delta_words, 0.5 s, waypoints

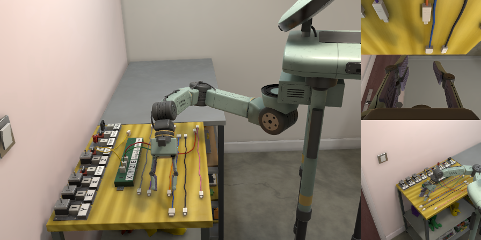R -84 674 975, -3 76 -64, 100 0 -4, 50. Base. Camera 754, -2 42 91, 100 5 0

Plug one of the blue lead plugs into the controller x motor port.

R right 20 down 12 near 17 tipnear 10 B500500500
